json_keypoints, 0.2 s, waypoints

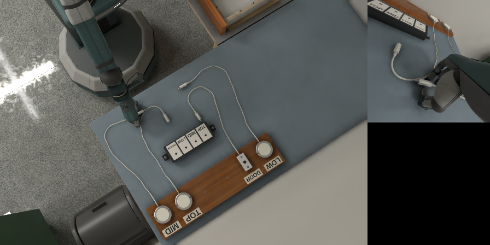R 585 -64 -4, 5 18 -98, 91 -41 -3, 12, tips 17 28 107, 18 66 108, 6 44 74. Camera 898 -62 1394, -13 9 -99, 55 83 0
{"arm": {"points": [578.2, -86.3, 113.7, 570.1, -57.7, -3.7, 599.1, -70.8, -4.5], "thumb": [17.1, 27.9, 106.7], "index": [17.7, 66.0, 107.7], "middle": [6.2, 43.5, 73.9]}}

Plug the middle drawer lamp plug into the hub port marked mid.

{"arm": {"points": [579.1, -81.4, 113.7, 570.8, -53.0, -3.7, 599.9, -65.9, -4.5], "thumb": [17.1, 27.8, 106.7], "index": [17.6, 65.8, 108.2], "middle": [6.1, 43.6, 73.3]}}
